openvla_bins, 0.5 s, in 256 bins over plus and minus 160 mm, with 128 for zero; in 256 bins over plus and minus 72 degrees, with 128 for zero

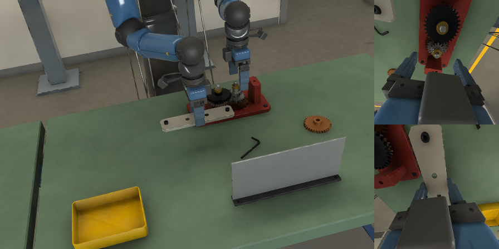R 31 -26 1168, 10 77 63, 22 60 -77, 52. L 169 -152 1269, 10 77 63, -22 -59 77, 94. Base. Camera 807, -10 -77 -63

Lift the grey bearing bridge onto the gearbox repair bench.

127 180 158 128 128 128 112 80 160 139 128 129 128 255 128 128 128
